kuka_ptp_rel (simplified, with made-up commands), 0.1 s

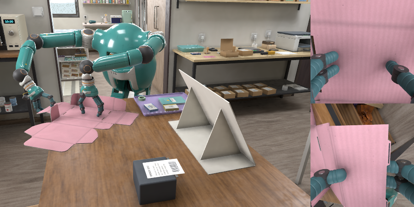R joints 95 77 -91 79 -35 52 -90, 562 -258 -4, 4 64 -76, -5 -76 -65, 42, tips 0 -30 130, 12 29 130, -12 29 130. L joints 111 29 -81 66 -91 82 -32, 583 -4 19, 1 1 -100, -5 -100 -1, 72, tips 0 45 146, 12 -44 147, -12 -44 147. Torso joints 371. Base. Camera 1648 544 545, -91 -18 -38, -20 98 2

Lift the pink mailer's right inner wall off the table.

R: PTP_REL {A1 3.97, A2 -0.84, A3 -3.23, A4 1.80, A5 -6.03, A6 -0.11, A7 6.86}
L: GRIP(72.1)
